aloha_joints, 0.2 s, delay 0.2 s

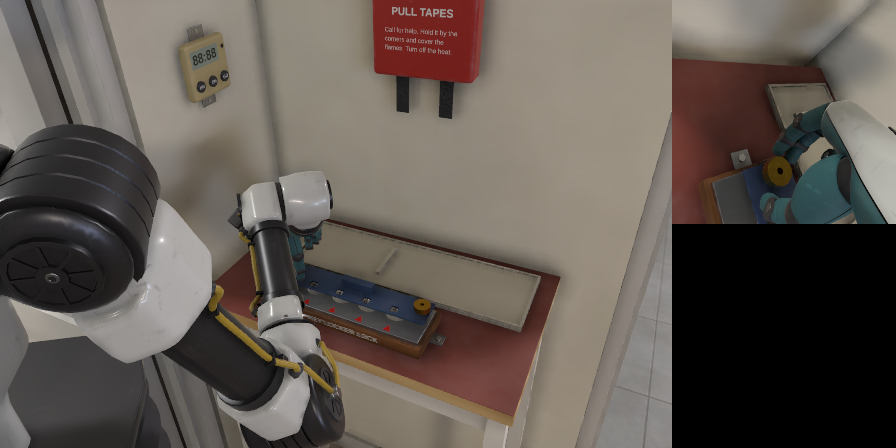R joints 8 20 106 23 -76 -2, 478 -315 932, 0 -1 -100, 99 14 0, 36, tips 15 21 124, 23 72 125, 6 73 125, -10 40 64, -22 40 57. Torso joints 452. Base. Camera -312 -335 1525, 84 -6 -54, -11 -99 -6
[0.132, 0.357, 1.847, 0.396, -1.319, -0.039, 0.38, 0.015, 0.021, 0.124, 0.023, 0.072, 0.125, 0.006, 0.073, 0.125, -0.010, 0.040, 0.064, -0.022, 0.040, 0.057, 0.452, 0.000, 0.000, 0.000]

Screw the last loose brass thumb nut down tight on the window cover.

[0.310, 0.514, 1.616, 1.029, -1.512, -0.873, 0.38, 0.014, 0.021, 0.124, 0.023, 0.073, 0.126, 0.006, 0.073, 0.125, -0.010, 0.040, 0.066, -0.021, 0.040, 0.059, 0.452, 0.000, 0.000, 0.000]
